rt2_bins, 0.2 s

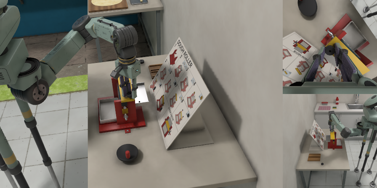R 626 -35 175, 0 0 -100, -75 66 0, 28. Base. Camera 660 -957 889, 1 79 -62, 100 -5 -5

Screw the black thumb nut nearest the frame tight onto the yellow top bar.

0 128 129 128 128 127 37 203 128 128 128
